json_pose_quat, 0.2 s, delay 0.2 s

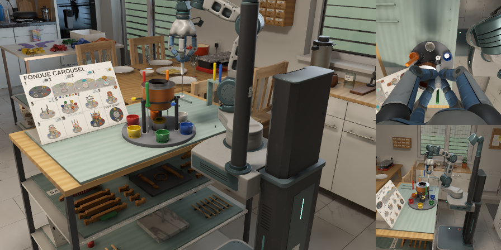R 398 26 343, 1 0 -100, -71 71 -1, 7, tips 0 -14 156, 13 0 157, 0 12 157, -13 0 157. Base. Camera -762 990 673, 70 -60 -39, -65 -76 1
{"arm": {"position": [0.398, 0.026, 0.343], "rotation": [0.007, -0.384, 0.923, -0.002], "gripper": 0.007, "thumb": [0.000, -0.014, 0.156], "index": [0.013, 0.000, 0.157], "middle": [0.000, 0.012, 0.157], "ring": [-0.013, 0.000, 0.157]}, "base": [0.000, 0.000, 0.000]}

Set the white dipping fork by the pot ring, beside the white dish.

{"arm": {"position": [0.401, 0.025, 0.306], "rotation": [0.003, -0.384, 0.923, -0.002], "gripper": 0.000, "thumb": [0.000, 0.000, 0.149], "index": [-0.013, 0.000, 0.140], "middle": [0.000, -0.014, 0.140], "ring": [0.014, 0.000, 0.139]}}
